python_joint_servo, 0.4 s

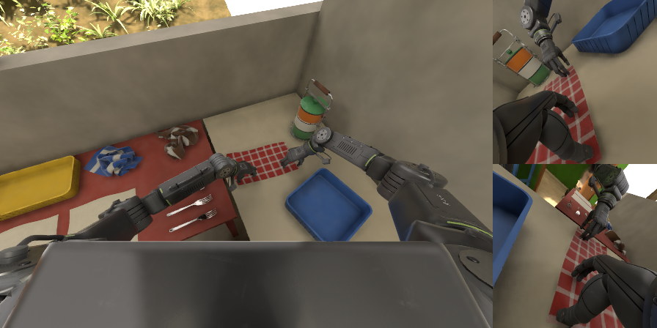R joints 48 39 -74 60 109 -59 -93, 499 -211 822, 0 1 -100, -8 100 1, 55, tips 13 5 104, 20 73 105, 5 73 105, -9 34 56, -18 33 51. L joints 26 24 -60 92 40 -49 -9, 433 0 824, 0 0 -100, -49 87 0, 56, tips 12 -5 104, 20 -74 105, 5 -73 105, -8 -34 56, -17 -32 50. Torso joints 839. Base. Head 0 60. Camera 121 -1 1492, 50 0 -87, 0 -100 0
right.servo_j([0.846, 0.677, -1.299, 1.052, 1.911, -1.037, -1.623])
right.gripper.move(0.055)
right.move_thumb(0.013, 0.005, 0.104)
right.move_index(0.020, 0.073, 0.105)
right.move_middle(0.005, 0.073, 0.105)
right.move_ring(-0.009, 0.034, 0.056)
right.move_little(-0.018, 0.033, 0.051)
left.servo_j([0.455, 0.427, -1.047, 1.610, 0.703, -0.858, -0.162])
left.gripper.move(0.056)
left.move_thumb(0.012, -0.005, 0.104)
left.move_index(0.020, -0.074, 0.105)
left.move_middle(0.005, -0.073, 0.105)
left.move_ring(-0.008, -0.034, 0.056)
left.move_little(-0.017, -0.032, 0.050)
torso.move(0.839)
base.move(0.000, 0.000, 0.000)
head.move(0.000, 1.046)

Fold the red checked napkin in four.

right.servo_j([0.829, 0.671, -1.297, 1.042, 1.910, -1.026, -1.637])
right.gripper.move(0.056)
right.move_middle(0.005, 0.074, 0.105)
left.servo_j([0.442, 0.422, -1.053, 1.589, 0.695, -0.834, -0.169])
left.move_index(0.020, -0.073, 0.105)
head.move(0.002, 1.046)
